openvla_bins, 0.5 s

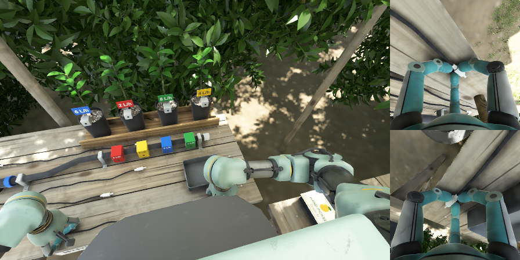R 111 252 673, 17 59 79, -34 -71 61, 15, tips 0 -16 133, 13 7 133, -13 8 133. L -445 348 595, -17 65 74, 8 76 -65, 13, tips 0 16 133, 12 -7 132, -12 -8 133. Base. Camera 684, 0 -63 -78

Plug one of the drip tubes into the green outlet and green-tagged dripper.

128 117 116 128 128 128 11 128 145 116 111 118 111 149 116 111 129 117 116 128 129 129 0 128 116 120 114 137 116 142 136 115 128 128 128
